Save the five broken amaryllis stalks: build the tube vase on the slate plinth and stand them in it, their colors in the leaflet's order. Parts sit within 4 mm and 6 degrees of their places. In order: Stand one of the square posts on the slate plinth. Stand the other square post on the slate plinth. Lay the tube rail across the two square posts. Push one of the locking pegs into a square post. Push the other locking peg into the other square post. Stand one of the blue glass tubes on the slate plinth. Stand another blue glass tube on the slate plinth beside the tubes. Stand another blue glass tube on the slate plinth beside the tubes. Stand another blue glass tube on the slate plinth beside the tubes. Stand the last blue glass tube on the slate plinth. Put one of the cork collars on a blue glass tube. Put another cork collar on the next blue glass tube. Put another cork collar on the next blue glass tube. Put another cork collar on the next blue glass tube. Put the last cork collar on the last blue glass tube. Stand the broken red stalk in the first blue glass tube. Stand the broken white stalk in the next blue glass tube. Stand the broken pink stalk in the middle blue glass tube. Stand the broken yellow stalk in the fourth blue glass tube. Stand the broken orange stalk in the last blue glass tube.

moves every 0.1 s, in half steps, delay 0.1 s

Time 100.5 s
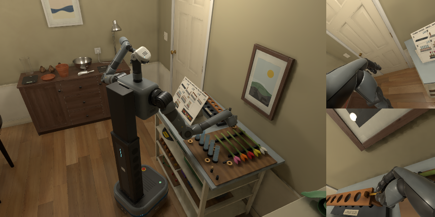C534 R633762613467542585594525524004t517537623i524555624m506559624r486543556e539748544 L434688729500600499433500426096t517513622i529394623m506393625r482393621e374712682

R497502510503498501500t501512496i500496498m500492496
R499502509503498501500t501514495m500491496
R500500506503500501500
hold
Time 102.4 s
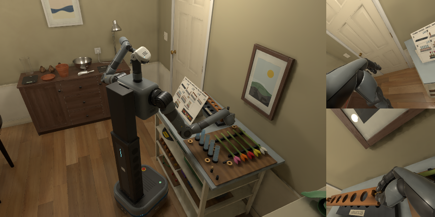C534 R631762620466538586593525526004t517537623i524555624m506559624r486543556e538749547 L434688729500600499433500426096t517513622i529394623m506393625r482393621e374712682

hold
Rt501508498i500497499m500495498
Rt500499500i500499500m500499500
Ri500501500m500501500
R499502503t500499500i500502500m500502500
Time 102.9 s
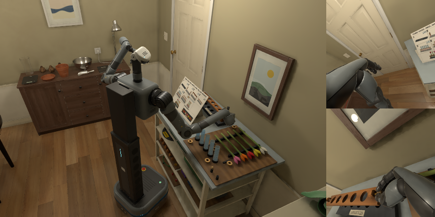C534 R631762620466538586593525526005t517535623i524555624m506559624r486543556e538749547 L434688729500600499433500426096t517513622i529394623m506393625r482393621e374712682

Rt500499500i500503500m500503500
Rt500498500i500503500m500503500
Rt500493500i501510500m500506500r500499504
Rt500492500i501512500r500499505
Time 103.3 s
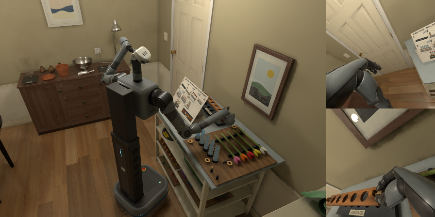C534 R631763621466538586593526526010t517533623i525558624m506562624r486543556e538750548 L434688729500600499433500426096t517513622i529394623m506393625r482393621e374712682

Rt500494500i501508501m500506501r500499505
Rm500504501r500499505
Ri500499501m500503501r500499505
Rr500499504
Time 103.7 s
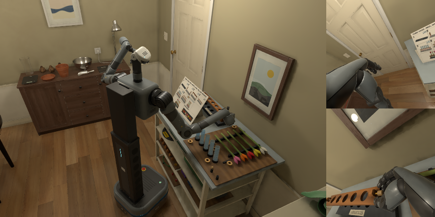C534 R631763621466538586593525526025t517526623i525568624m506568624r487541562e538750548 L434688729500600499433500426096t517513622i529394623m506393625r482393621e374712682

hold
hold
R503498490r500500501
R507492474
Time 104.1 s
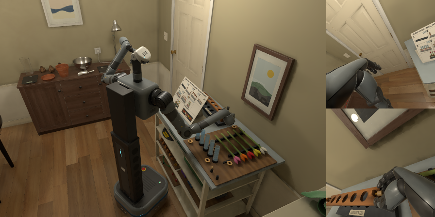C534 R631763621466538586593525526026t517526623i525567625m506569625r487540566e538750548 L434688729500600499433500426096t517513622i529394623m506393625r482393621e374712682

R507484466m500499500
R499478468m500498500
R494482479
R497490491
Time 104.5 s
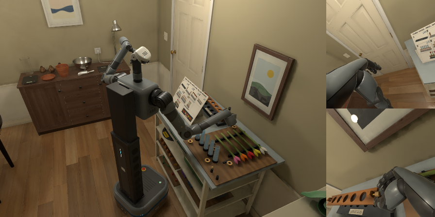C534 R631759614466538586593525526025t517526623i525567625m506568625r487540567e538749544 L434688729500600499433500426096t517513622i529394623m506393625r482393621e374712682

R499496498
hold
hold
hold
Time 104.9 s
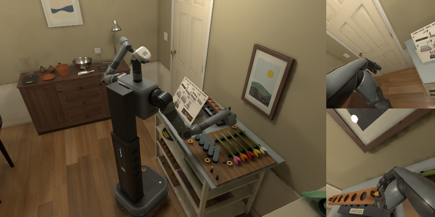C534 R631758613466538586593525526025t517526623i525567625m506568625r487540567e538749544 L434688729500600499433500426096t517513622i529394623m506393625r482393621e374712682

hold
R500494500e501494508 L500494500e499494498
R500482500e501484508 L500484500e499482498
R500470500e501470502 L500472500e500472500
R500460500e502462499 L499460498e500462500
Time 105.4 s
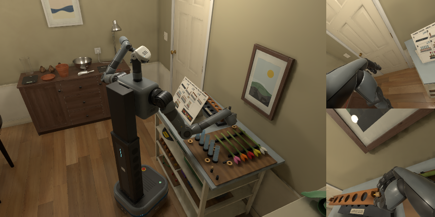C534 R631757613466538586593526526025t517526623i525567625m506568625r487540567e538747545 L434687729500600499433500426096t517513622i529394623m506393625r482393621e374711682

R500452500e502458499 L499450498e501452502
R500450500e502456499 L498448501e501450504
R500452500e502456499 L498452501e501454502
R500456500e500458500 L500458500e500458500
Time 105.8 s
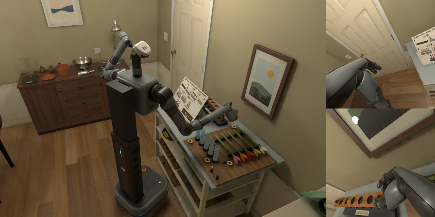C534 R631747613466538586593525526025t517526623i525567625m506568625r487540567e538739544 L434677729500600499433500426096t517513622i529394623m506393625r482393621e374701682

R500458500e500458500 L500458500e500458500
R500458500e500458500 L500458500e500458500
R500458500e500458500 L500458500e500458500
R500458500e500458500 L500458500e500458500
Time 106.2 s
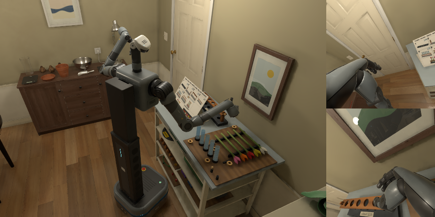C534 R631737613466538586593525526025t517526623i525567625m506568625r487540567e538729544 L434667729500600499433500426096t517513622i529394623m506393625r482393621e374691683

R500458500e500458500 L500458500e500458500
R498458501e500458500 L500460500e500460500
R498460501e500458500 L499460498e499460498
R500458500e500458500 L499458498e500458500
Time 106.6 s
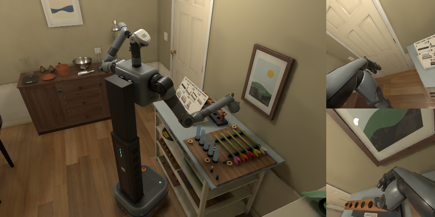C534 R631728614466538586593525526025t517526623i525567625m506568625r487540567e538720544 L434658729500600499433500426096t517513622i529394623m506393625r482393621e374682683

R499460498e501458502 L500458500e500458500
R499458498e501458502 L500458500e500458500
R500460500e500458500 L500460500e499460498
R500468500e500458500 L500468500e499466496
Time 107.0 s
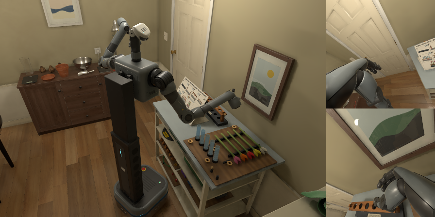C534 R631719613466538586593525526025t517526623i525567625m506568625r487540567e538711544 L434649729500600499433500426096t517513622i529394623m506393625r482393621e374673682

R500480500e500468500 L500480500e498478494
hold
hold
hold
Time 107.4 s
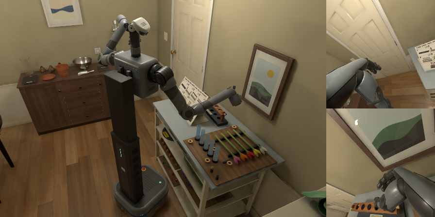C534 R631714613466538586593525526025t517526623i525567625m506568625r487540567e538705544 L434644729500600499433500426096t517513622i529394623m506393625r482393621e374668682

hold
hold
hold
B499500495
B497500488
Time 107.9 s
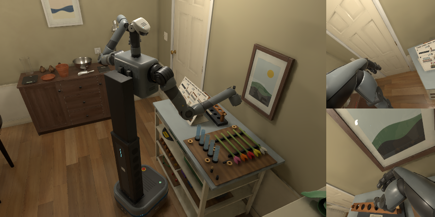C534 R631714614466538586593526526025t517526623i525567625m506568625r487540567e538705544 L434644729500600499433500426096t517513622i529394623m506393625r482393621e374668682

B495500478
R500498496 L501498497 B494500470
B492500462
R500500496 L503498497 B491500456
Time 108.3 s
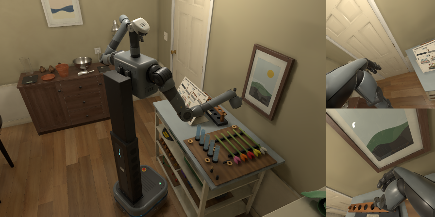C534 R632714602470538587594525521025t517526623i525567625m506568625r487540567e534705538 L441645729500600499429500429096t517513622i529394623m506393625r482393621e379668684

B489501449
R499500498 B487501443
B486501437
R498498497 L499498498 B485501432
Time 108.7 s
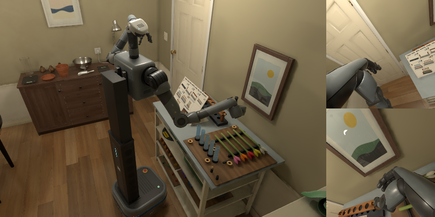C534 R630714571484538591596526506025t517526623i525567625m506568625r487540567e524705522 L461645724500600499419499441096t517513622i529394623m506393625r482393621e392668690

B484501427
B483501423
B483501420
R499498499 B482502417
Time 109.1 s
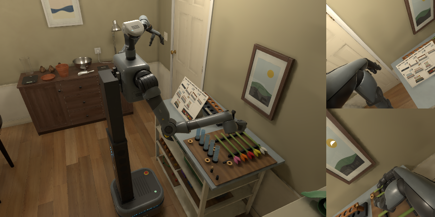C534 R619714527503538592596526486025t517526623i525567625m506568625r487540567e506705502 L486644713500600499409500459096t517513622i529394623m506393625r482393621e412668694

L499500499 B482502416
B482502416
B482502417
B481502417
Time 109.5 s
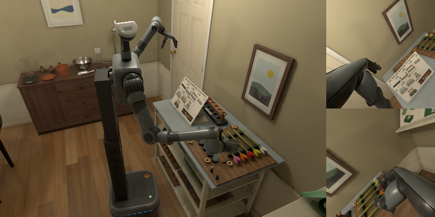C534 R595714480526538589589526463025t517526623i525567625m506568625r487540567e479705484 L513644694500600499401500483096t517513622i529394623m506393625r482393621e436668694

B482502419
B483502423
B484502427
B484501430
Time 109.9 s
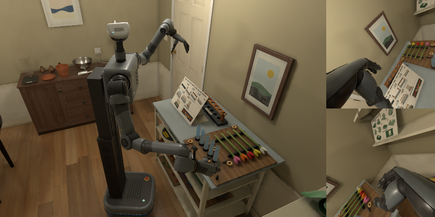C534 R561714441547538579577525442025t517526623i525567625m506568625r487540567e449705474 L533644668500600500400500508096t517513622i529394623m506393625r482393621e459668688

R501500502 B485501435
B487501440
B489501445
L502500502 B490501451
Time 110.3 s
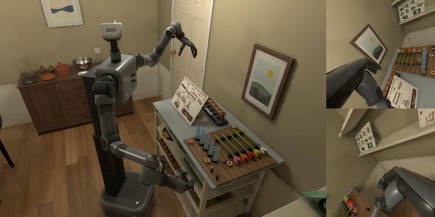C534 R527714417562538568564525428025t517526623i525567625m506568625r487540567e424705471 L545644645499600500404500527096t517513622i529394623m506393625r482393621e476668679

L502500502 B491501459
R504500502 B492501467
B494501475
L500500504 B496501482
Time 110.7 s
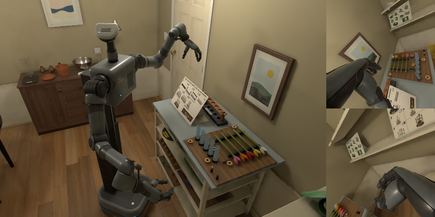C534 R503714405570538560554526420025t517526623i525567625m506568625r487540567e408705472 L550644629499600500408500540096t517513622i529394623m506393625r482393621e486668671

B498501490
R504500502 L502502502 B503501496
B515501499
L504502500 B527501499
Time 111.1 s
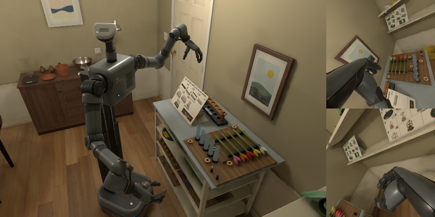C534 R496714403572538557552525418025t517526623i525567625m506568625r487540567e404705473 L550644625500600500410500543096t517513622i529394623m506393625r482393621e488668669

B532500495
B526500492
B514500492
B512500487
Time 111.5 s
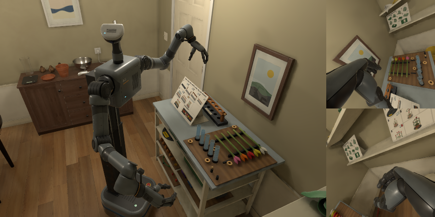C534 R509715398572539558552526418025t517526623i525567625m506568625r487540567e415705468 L563645620499600500409499542096t517513622i529394623m506393625r482393621e498668664

B522500474
R484492505 L484492507 B537499458
R507506493 B549497441
R524518481 L535512476 B556496433
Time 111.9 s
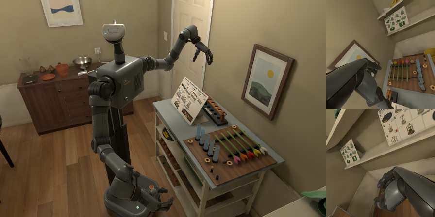C534 R503712391576538553547524415025t517526623i525567625m506568625r487540567e417705464 L569643610501600499412501548096t517513622i529394623m506393625r482393621e513668655

B557496434
B552497441
L477490508 B542497451
B528498466
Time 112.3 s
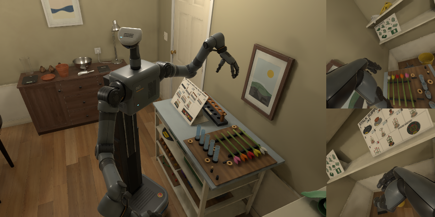C534 R495716362584539539530526408025t517526623i525567625m506568625r487540567e419705454 L602646564498600501422498563096t517513622i529394623m506393625r482393621e548668624

R483488519 B513499485
R494488519 L486496525
hold
hold
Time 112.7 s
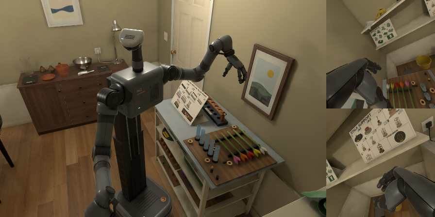C534 R485715356586538533524526406025t517526623i525567625m506568625r487540567e418705452 L605644551499600500427499568096t517513622i529394623m506393625r482393621e559668612

hold
hold
hold
hold
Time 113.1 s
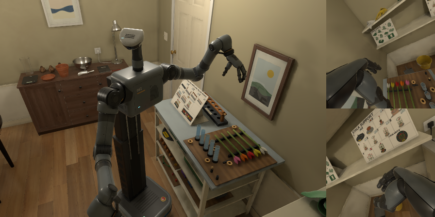C534 R488715356586538533525526407025t517526623i525567625m506568625r487540567e419705451 L606645552499600500426499568096t517513622i529394623m506393625r482393621e558668613

hold
hold
B500500500
E509501
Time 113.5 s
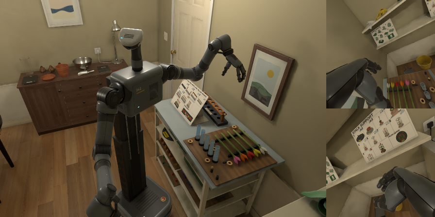C534 R487714357586538533525525406025t517526623i525567625m506568625r487540567e419705451 L605644553500600500426500568096t517513622i529394623m506393625r482393621e558668613

E527502
E552505
E579507
E605509
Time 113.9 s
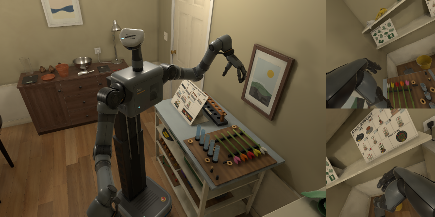C534 R487715356586538533525526407025t517526623i525567625m506568625r487540567e419705451 L605644552499600500426499568096t517513622i529394623m506393625r482393621e558668613

E628511
E646513
E661515
E671516
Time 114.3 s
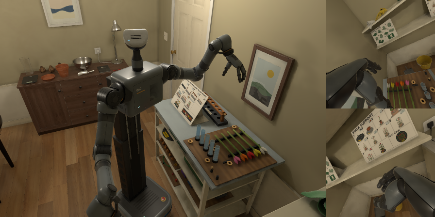C534 R487714357586538533525525406025t517526623i525567625m506568625r487540567e419705451 L605644553499600500426500568096t517513622i529394623m506393625r482393621e558668613

E676516
E676516
E670515
E660514
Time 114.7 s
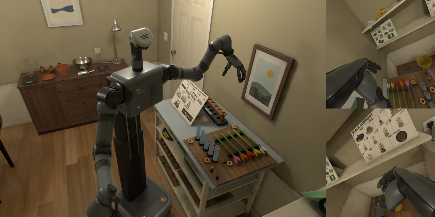C534 R487714357586538533525525407025t517526623i525567625m506568625r487540567e419705451 L605644553499600500426500568096t517513622i529394623m506393625r482393621e558668613

E645513
E625511
E601509
E575507
